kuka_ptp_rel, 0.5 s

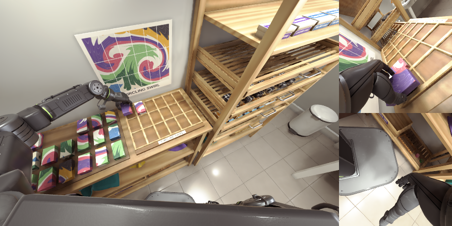R joints 11 20 -108 44 10 -22 63, 82 -216 512, -49 -34 -80, 66 46 -60, 81, tips 13 -10 103, 18 89 104, 3 90 105, -11 90 102, -24 88 86. L joints 60 53 -75 76 102 -48 -55, 569 274 933, 6 4 -100, -47 88 1, 31, tips 13 -9 105, 12 -67 105, 5 -37 53, -8 -35 47, -18 -35 43. Torso joints 827. Base. Camera 127 4 1489, 60 3 -80, 5 -100 0

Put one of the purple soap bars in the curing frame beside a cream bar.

R: PTP_REL {A1 0.01, A2 -0.01, A3 -0.02, A4 -0.05, A5 0.03, A6 0.05, A7 -0.02}
L: PTP_REL {A1 -1.46, A2 -1.33, A3 0.46, A4 -1.97, A5 0.08, A6 0.78, A7 -1.54}
L: GRIP(15.7)
